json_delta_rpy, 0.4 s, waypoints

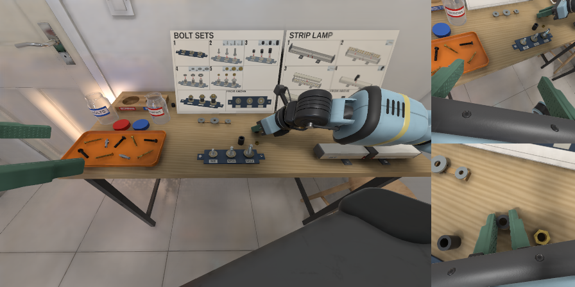R 549 -309 824, 64 14 -76, 21 -98 0, 18. L 429 145 1025, 43 -64 -64, -81 -58 3, 110. Base. Head -20 48. Camera 226 -27 1180, 63 -23 -74, -34 -94 0

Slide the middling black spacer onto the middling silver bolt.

{"right": {"position": {"x": -24.7, "y": 48.3, "z": 45.6}, "rotation": {"roll": -0.7, "pitch": 1.9, "yaw": 17.6}, "grip": 0.13}, "left": {"position": {"x": -0.1, "y": 0.1, "z": 0.1}}}
